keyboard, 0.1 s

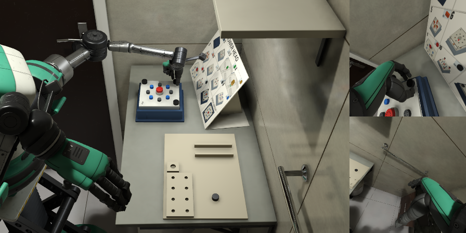R -146 607 435, 0 100 0, 98 0 -19, 96, tips 15 -12 123, 21 106 124, 4 106 125, -13 107 122, -28 104 102. L 14 1057 1350, -1 100 1, 25 1 -97, 31, tips 15 -24 124, 24 -70 125, 7 -70 125, -10 -40 66, -22 -39 59. Base. Camera 1154, 1 69 72, 100 -1 0

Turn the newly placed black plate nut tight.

L> f1 w1 x8 index 0 2 0
